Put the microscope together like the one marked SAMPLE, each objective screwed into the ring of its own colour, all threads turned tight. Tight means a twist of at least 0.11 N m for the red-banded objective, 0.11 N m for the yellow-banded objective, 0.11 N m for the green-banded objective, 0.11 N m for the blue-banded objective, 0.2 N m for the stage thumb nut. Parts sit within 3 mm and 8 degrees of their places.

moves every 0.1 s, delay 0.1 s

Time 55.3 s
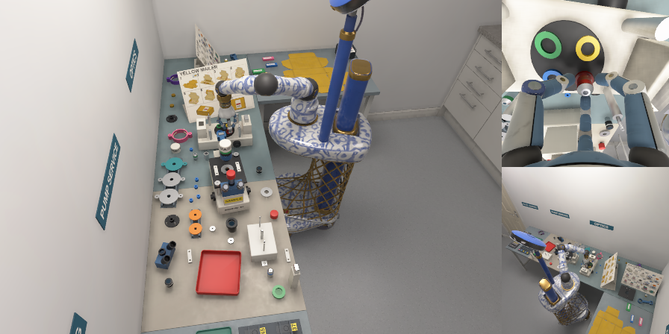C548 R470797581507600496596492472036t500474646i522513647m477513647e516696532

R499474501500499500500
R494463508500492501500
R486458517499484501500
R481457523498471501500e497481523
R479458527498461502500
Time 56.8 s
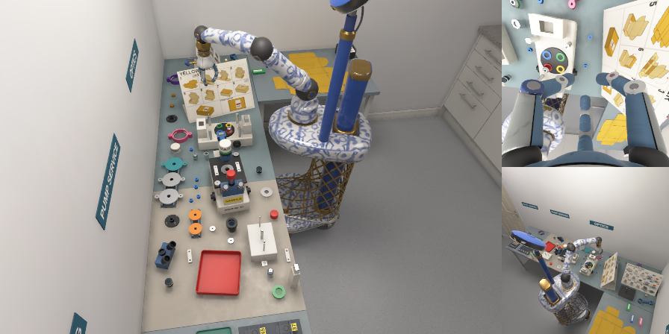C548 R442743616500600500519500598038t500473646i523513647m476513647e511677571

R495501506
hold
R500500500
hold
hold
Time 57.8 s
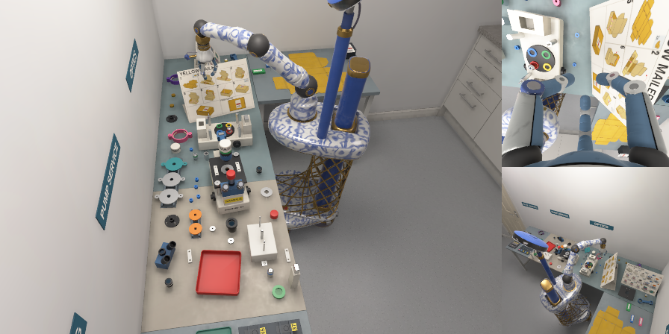C548 R443743634499600501524500597038t500473646i523513647m476513647e508678586

B513447466
B514443463
B516438459
B516436458
R500500500 B516436458
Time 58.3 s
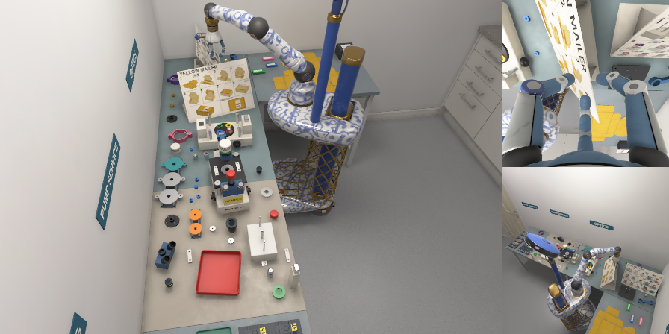C548 R451744682500600500536500593038t500473646i523513647m476513647e509678620

B515439460
B514443463
B513449467
B511456471
B509465477
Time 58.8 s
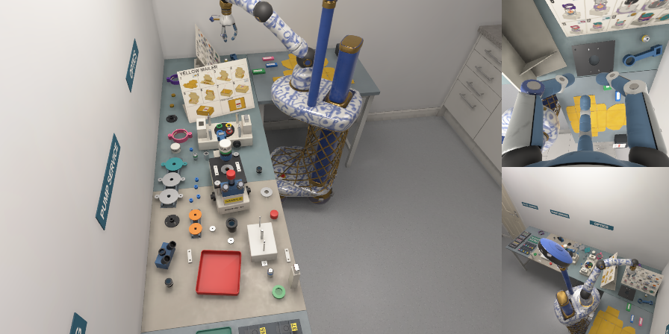C548 R468744735500600500550500587038t500473646i523513647m476513647e518679670

B506476484
B504487491
hold
hold
hold
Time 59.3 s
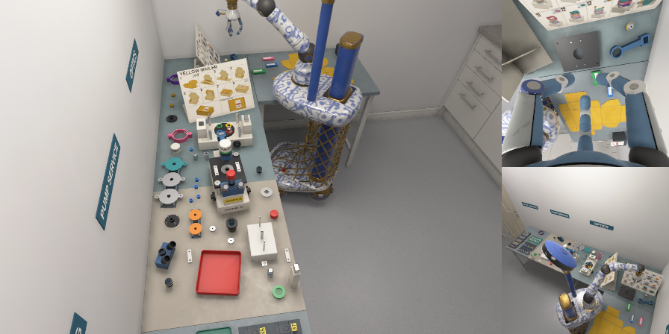C548 R472744745500600500552500585038t500473646i523513647m476513647e520678679

hold
hold
hold
R497509507500499500500
R494519515500495500500
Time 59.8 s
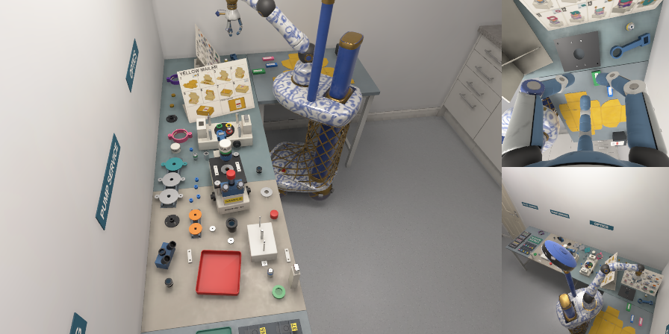C548 R472745746500600500552500586038t500473646i523513647m476513647e519680680

R491529523501483501500
R490535528503470502500
R490536529504461503500
R490534527504458503500
R491533525505456502500
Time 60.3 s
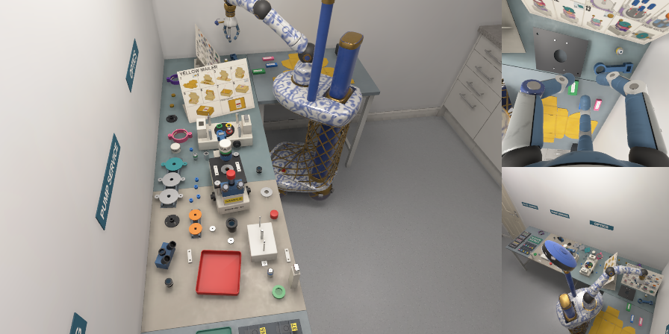C548 R466763760496600504499496600038t500473646i523513647m476513647e516688692

R491531524506456501500e496515518
R491530523507456501500e497515518
R491530523507456501500e499516519
R492530523507457500500e499518521
R491532524507456499500e500521523
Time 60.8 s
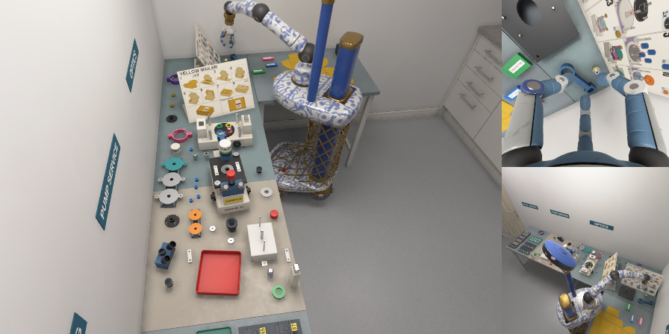C548 R461779773490599510427486567038t500473646i523513647m476513647e514698703

R489536526508456499500e500526525
R489539527508459499500e500532526
R490538525507469499500
R491534521505480500500
R494525513503490500500
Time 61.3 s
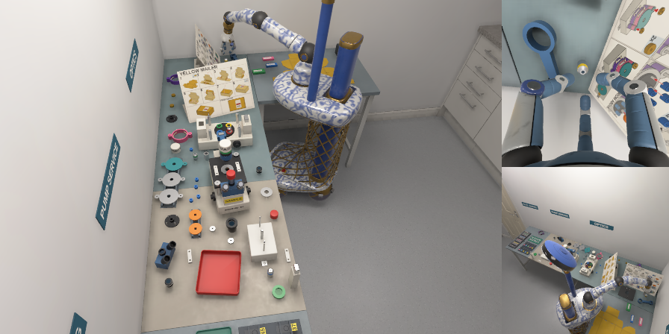C548 R456797785486598514402484511038t500473646i523513647m476513647e514711714

R497516508
R498508503
hold
hold
hold
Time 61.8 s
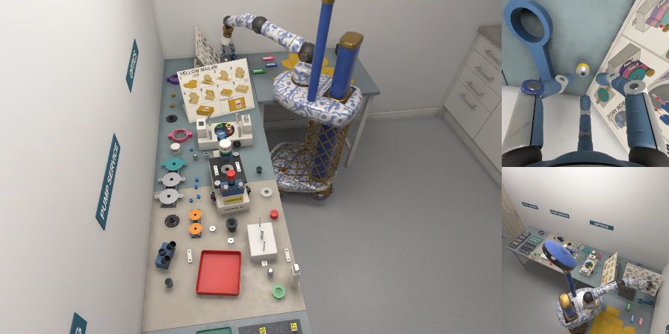C548 R455804788485598515401484505038t500473646i523513647m476513647e514721719

hold
R502509500
R504519500
R502523501
R499521502
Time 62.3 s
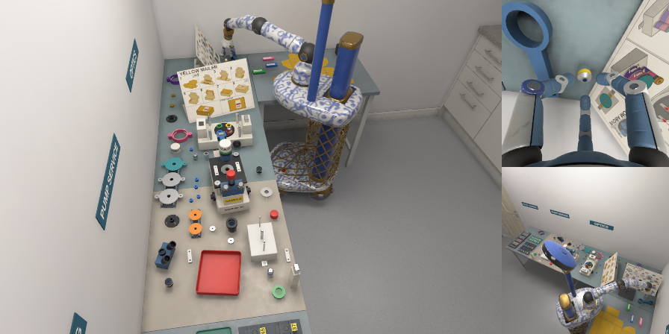C548 R455810788485598515401484505038t500473646i523513647m476513647e514724719

R498516502
R499512501
R499506501
R500502500
hold
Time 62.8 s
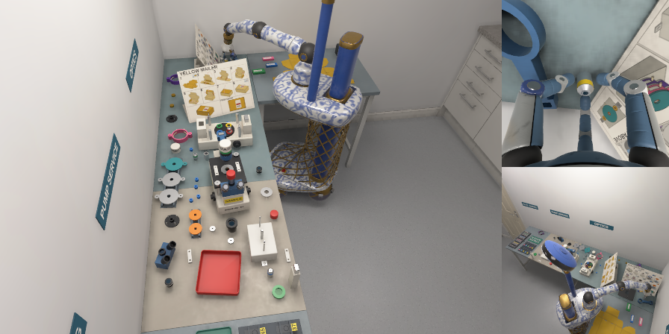C548 R455816789485598515401484505038t500473646i523513647m476513647e514729721

Rt500502500i497498500m503498500
Rt500505500i495497500m505497500
hold
Rt500505500i495497500m505497500
Rt500505500i495497500m505497500
